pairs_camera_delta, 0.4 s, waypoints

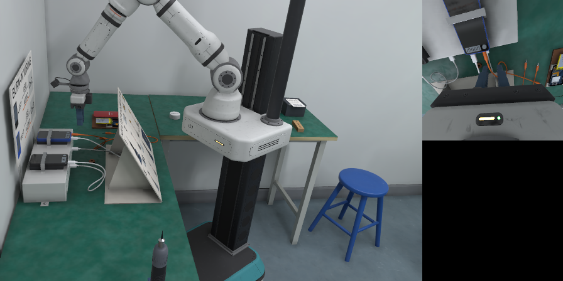R -503 -76 1540, -11 89 45, -12 -46 88, 19. Base. Camera 828, 13 -89 -44

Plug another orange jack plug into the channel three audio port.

position x=+34 y=-32 z=+63 rotation rx=-4.4 ry=+29.6 rz=+12.8 grip=+3 | base forward=+0 left=+0 turn_left=+0.0
